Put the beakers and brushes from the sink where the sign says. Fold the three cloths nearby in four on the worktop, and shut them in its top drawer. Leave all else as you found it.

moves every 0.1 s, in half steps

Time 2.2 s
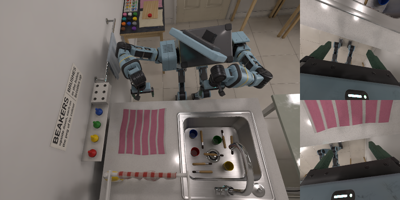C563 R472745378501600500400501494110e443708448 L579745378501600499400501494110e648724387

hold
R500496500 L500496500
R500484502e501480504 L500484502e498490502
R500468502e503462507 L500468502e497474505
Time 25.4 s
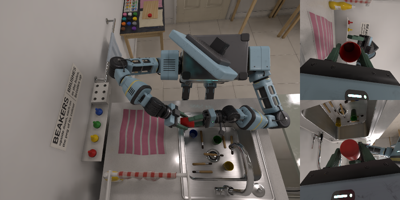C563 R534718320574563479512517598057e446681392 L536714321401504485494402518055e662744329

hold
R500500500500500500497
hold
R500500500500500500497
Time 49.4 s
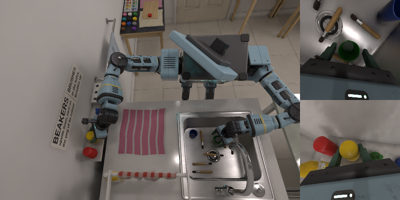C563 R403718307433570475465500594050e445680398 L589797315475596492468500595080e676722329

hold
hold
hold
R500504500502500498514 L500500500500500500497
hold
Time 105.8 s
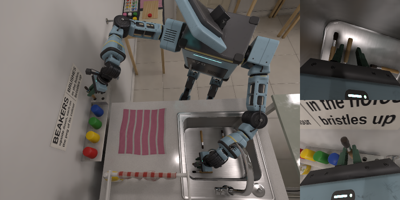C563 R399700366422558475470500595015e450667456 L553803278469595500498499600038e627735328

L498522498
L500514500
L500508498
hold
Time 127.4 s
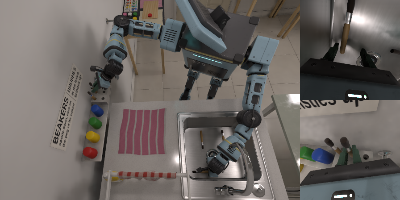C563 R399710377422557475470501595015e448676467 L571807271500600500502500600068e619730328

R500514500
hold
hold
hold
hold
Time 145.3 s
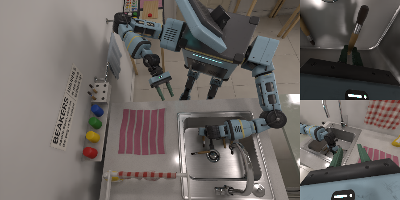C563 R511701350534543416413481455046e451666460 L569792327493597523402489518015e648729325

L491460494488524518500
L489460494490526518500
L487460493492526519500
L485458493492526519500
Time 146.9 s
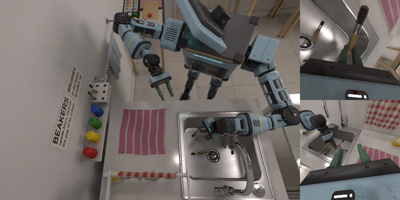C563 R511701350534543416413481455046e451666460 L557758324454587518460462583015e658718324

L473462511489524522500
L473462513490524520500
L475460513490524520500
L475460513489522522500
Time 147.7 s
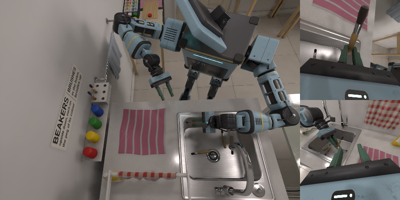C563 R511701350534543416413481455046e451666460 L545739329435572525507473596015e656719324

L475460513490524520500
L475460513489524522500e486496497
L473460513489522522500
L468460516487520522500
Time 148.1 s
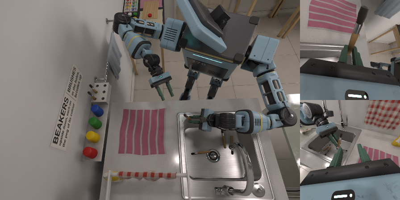C563 R511701350534543416413481455046e451666460 L540731332430565530525482595015e653719323

L461460518487520524500
L453460519486518526500
L449460520486516526500
L449460520486516526500
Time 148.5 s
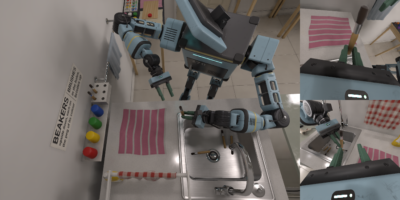C563 R511701350534543416413481455046e451666460 L529722337423553535541500591015e645720322

L449458520484516525500
L448458522484516525500
L451460520486516526500
L460468516489512522500
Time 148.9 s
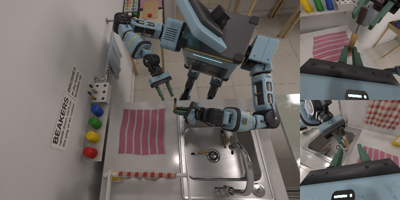C563 R511701350534543416413481455046e451666460 L519713341419543539550519584015e635722323

L471478512492508517500
L484488507
L496496501498502502500
hold
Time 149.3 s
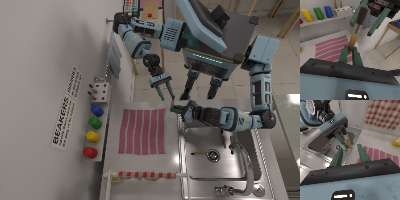C563 R511701350534543416413481455046e451666460 L516711342417540540552524582015e631722323

hold
R509508488
R518514475
R524514462
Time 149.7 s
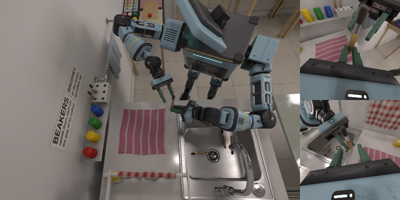C563 R513703347534543416413481455046e451666456 L516711342418540540552524582015e631722323

R526512456
R520508463500500502500
R514502474
R509498488
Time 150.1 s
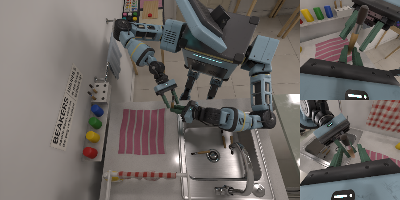C563 R517704340534543416413481455046e453666446 L516711342418540540552524582015e631722323

hold
hold
hold
R498500500500500500497
hold
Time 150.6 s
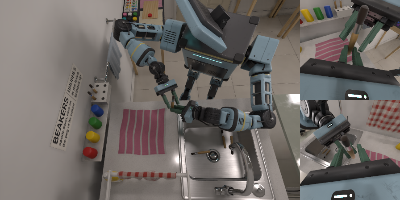C563 R517704340534543416413481455044e453665445 L516711342418540540552524582015e631722323

R500500500500500500497
hold
R500500500500500500497
hold
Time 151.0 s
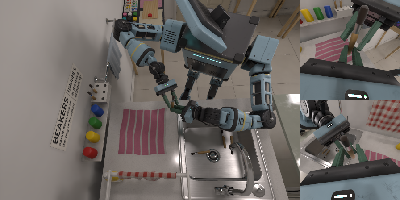C563 R517704340534543416413481455037e453665445 L516711342418540540552524582015e631722323

R500500500500500500497
hold
R500500500500500500497
hold
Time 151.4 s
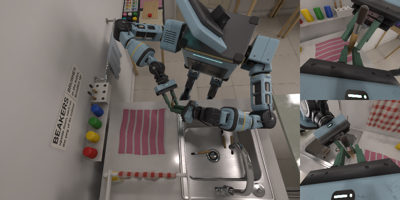C563 R517704340534543416413481455030e453665445 L516711342418540540552524582015e631722323

R500500500500500500497
hold
R500500500500500500497
hold
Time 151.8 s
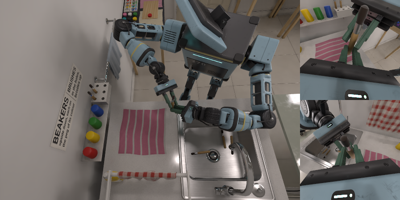C563 R517704340534543416413481455024e453665445 L516711342418540540552524582015e631722323

R500500500500500500497
hold
R500500500500500500497
hold
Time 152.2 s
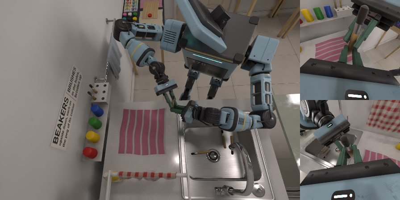C563 R517704340534543416413481455019e453665445 L516711342418540540552524582015e631722323

R500500500500500500497
hold
R502500500500500500497
hold
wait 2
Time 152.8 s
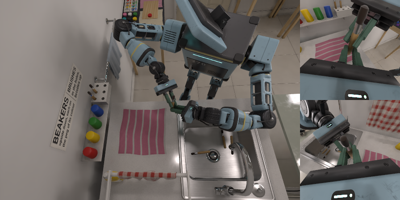C563 R517704339533543416413480455015e453665445 L516711342418540540552524582015e631722323

L500500500500500500523
hold
hold
hold
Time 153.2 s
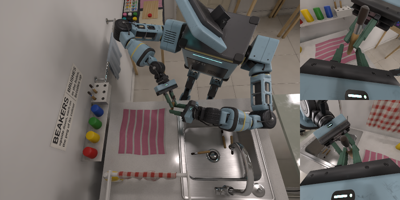C563 R517704340534543416413480455015e453665445 L516711342418540540552524582038e631722323

hold
hold
R491494512500502498500 L514496493e515492495
R480486526500506498500 L532494484500498498500
R465484531500514498500 L550508478498496489500
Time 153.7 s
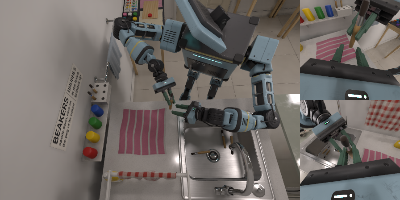C563 R514702343531543415411481458015e452665449 L520710340418541539551523583038e635721322

R451486530500522498500 L558530476496494481500
R442490524501528496500 L560552476495492474500
R439492520501530496500 L558568478494492470500
R437494519501532494500 L558574478494490470500
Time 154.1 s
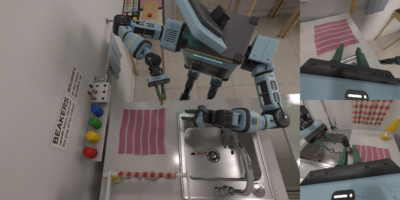C563 R502700348514543411404485477015e450668459 L533722335425558533550517585038e645720322

R437494519503532495500e493518531 L556572477494488470500
R437494519503534497500 L552568478492486470500
R437494519501534496500 L546564477492486470500e525484499
R434492521501532496500 L541564478492484472500e520484500
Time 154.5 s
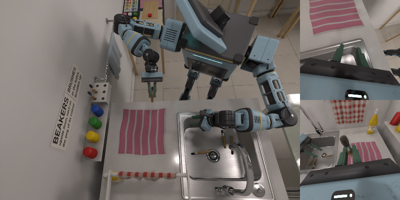C563 R488699353494544410401489501015e449671465 L544737330437574522544511589038e653718323

R434494521501532494500 L539564478492484472500
R436494521501534494500 L539562480492484472500
R436494521501534496500 L541562478492482472500
R436494521501532496500 L541562478492482472500
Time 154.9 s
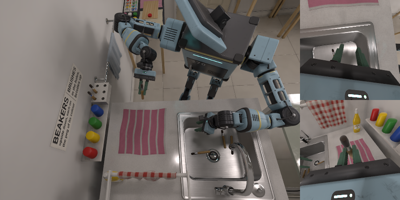C563 R474697357474545415404492525015e449673470 L553751325452587510533508594038e655717323

R436494523503534497500 L541562478492484472500
R435494525503534495500 L538562475492484472500
R438494524501532494500e501504506 L537566471492482472500
R435494525501532496500e499508506 L532568466493480474500
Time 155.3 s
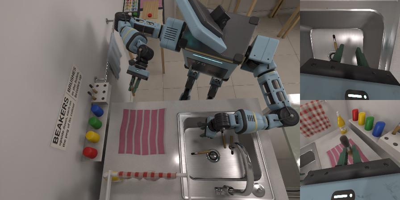C563 R460696363456548424412496548015e449673473 L561765319470595500522507597038e655718323

R435496529501534496500e499508506 L529568461493480474500
R431500536501534496500 L527570459493480474500
R428502542501534494500 L527570461493478474500
R427500544501532494500 L526568463493478474500
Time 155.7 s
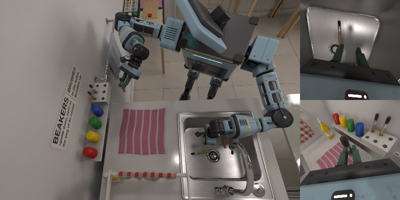C563 R447696370442550436425498566015e448676475 L566778312487599493510508599038e650722323

R427500546501532496500 L528568463495480474500e467512501
R427502546503534497500 L525566460497482475500e463512500
R427502546503534497500 L521562459501482476500e454516503
R427502546501532494500 L515564460511484478500
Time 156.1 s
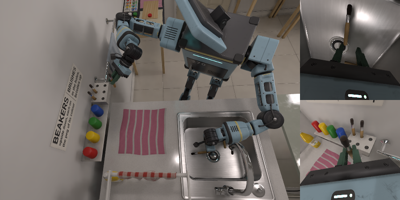C563 R429697381429554454445499584015e448679479 L572794302509599493496508600038e642725324

R429500546501532496500 L506556460516488483500
R429504546501532496500 L503554474513492488500
R432502543501530496500 L501546488506496493500
R437504529501524496500 L499534496
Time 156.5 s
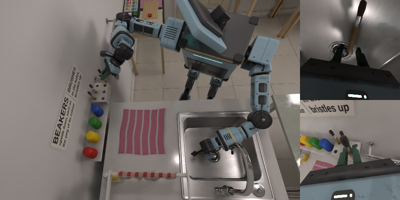C563 R413697390423557471466500594015e448680481 L572805297517598502491500600038e632730326

R442508512500514498500 L500522498
R448510495500506500500e496504489 L500512498500500500500
R452510488e495504483 L498506500
R462508488
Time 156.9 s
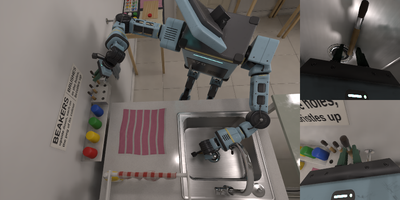C563 R402700390422557475470500595015e448681479 L572807297517598502491500600038e630731326

R473506490500500500500
R487502495 L502500500
hold
hold
R500500500
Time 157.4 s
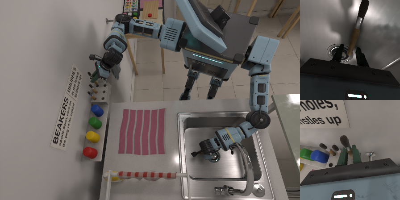C563 R400700389422557475470500595015e448680478 L573808297517598502491500600038e631731326

hold
R500502500
R498504498
R498508498
R498510500
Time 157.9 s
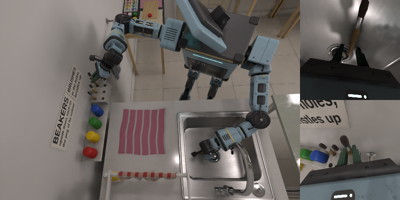C563 R399702388422557475470500595015e448680478 L573808297517598502491500600038e631731326

R498512500
R500514500
R500516500
R500516500
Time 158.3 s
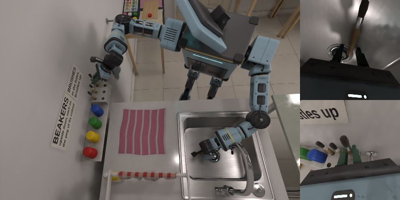C563 R399705389422557475470500595015e447681478 L573808297517598502491500600038e631731326

R500518500
R500522500
R500524500
R500524500
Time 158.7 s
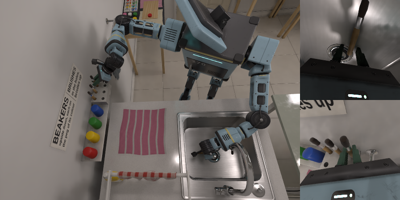C563 R399709389422557475470500595015e447683478 L573808297517598502491500600038e631731326

R500520500
R500514500
hold
hold
hold
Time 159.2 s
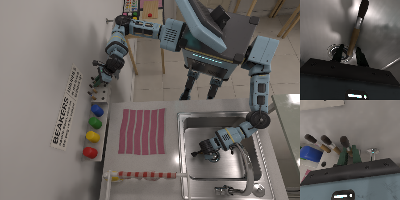C563 R399712389422557475470500595015e447684479 L573808297517598502491500600038e631731326

R500500500500500500512 L500500500500500500495
hold
L500500500500500500495
hold
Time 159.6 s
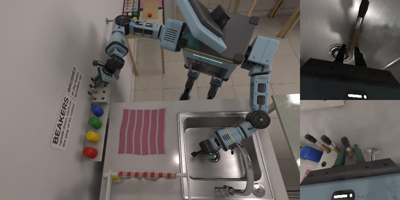C563 R399712389422557475470500595027e447684479 L573808297517598502491500600028e631731326

L500500500500500500495
hold
L500500500500500500495
hold
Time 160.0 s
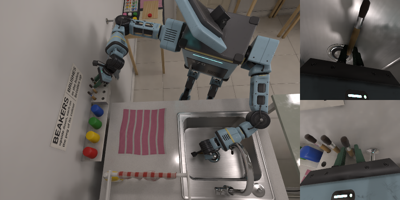C563 R399712389422557475470500595027e447684479 L573808297517598502491500600018e631731326

L500500500500500500495
hold
L500500500500500500495
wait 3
R512494502 L500482502500502502500
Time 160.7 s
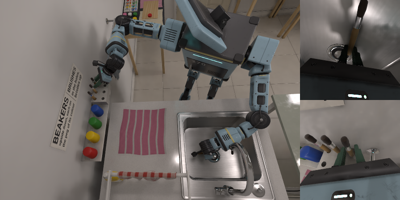C563 R399712389422557475470500595027e447684478 L573807297517598502491500600015e631731326

R525488507 L499462506497502503500
R540482513 L497444516492506510500
R552480515500498500503 L498436530488510516500e558470486
R560478505500494500500 L494434540490512520500
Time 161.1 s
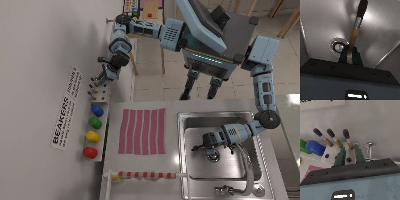C563 R409708391422557474469500595030e448684481 L572795302508599494496507600015e639727324

R563480491500486502505 L487436540495514523500
R567484473499478504500 L480440537501518525500
R571488462499470504503 L476440534505520526500
R575488457499468504500 L475442533509520526500
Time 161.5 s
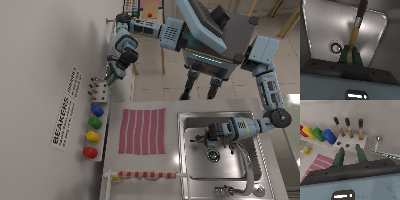C563 R424704385427555460452500588036e448683481 L568782310489599494508507599015e649723323

R575488457499466504503 L475440533509520526500
R577488455499466506500e499492487 L474440535509518526500
R575490457499466506503 L476440534509518524500
R575490457499466504500 L476440534507520524500
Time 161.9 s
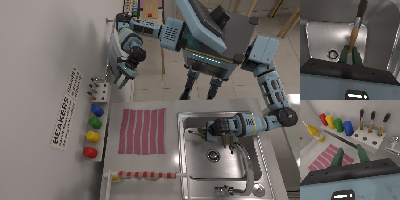C563 R440702375437552442432498573042e448680479 L562769317470595503522504598015e655721324

R577488457499468504503 L475440533507520526500e520486500
R578488459499468504500 L471442531508518528500
R576490459499466504500 L468442526510516529500
R571492464497466505500 L466446524510516529500
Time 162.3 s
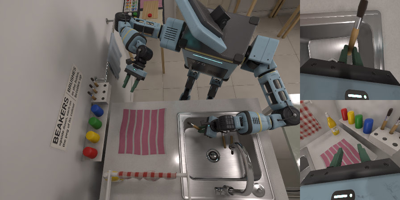C563 R457699366451549428416496554045e448675474 L556756324452587514534504594015e658719324

R565496471497466505500 L465446521508514528500
R562500476499466504500 L463446519508514528500
R558502479499466504500 L461446518508514528500
R557504481499466504500e497510497 L464446517510514529500
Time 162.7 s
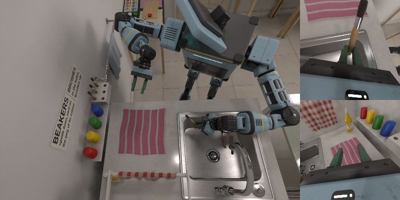C563 R470699361469546417405493532045e449674473 L548744328437574525543506590015e658720324

R557504483499466504500 L466446517510514529500
R557504483497466503500 L465444519508514530500
R559502484497466505500 L463444521508514530500
R559504484499466506500 L457446521508512528500
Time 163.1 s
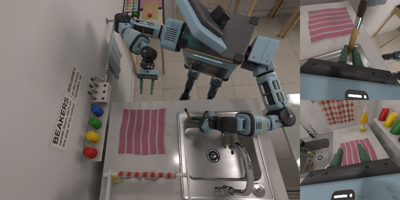C563 R481699358486544411401490511045e448675472 L541733332427559535550511586015e655723325

R557504483499468504500 L448444522508510530500e465512499
R557504483499468504500 L437444526508510530500
R559504484499466504500 L431444526508508530500
R558504486499466504500 L430444530510506531500
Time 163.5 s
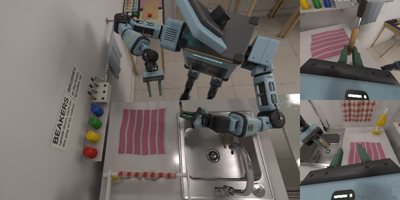C563 R494700354507544410402487486045e449672468 L528721337419540543553517583015e645727324

R556502485497466503500 L433444529508504530500
R558502488497466503500e503490474 L444454523505504526500
R556504487499468506500e504486470 L462468516504502519500
R545504489499474504500 L480482508
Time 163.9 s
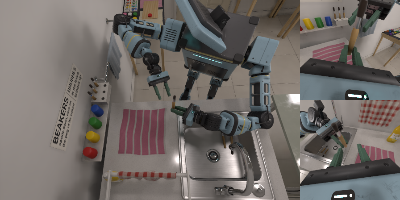C563 R508701351529543415410482460045e449669462 L516711342415521548552524582015e634731326

R532502493500482502500 L494494501501500504500
R517500497500490502500
hold
hold
hold
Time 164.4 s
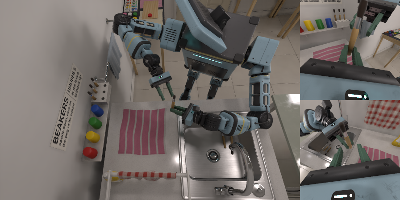C563 R511701350534543417413481455045e450667460 L516710342414520548551524582015e633731326

R511504488
R522508474502500500500
R529508461504500501500
R528506455
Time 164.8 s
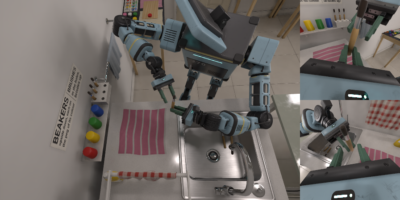C563 R515702346534545417413482455045e452665453 L516710342414520548551524582015e633731326

R522502462
R514500474
R506498489
hold
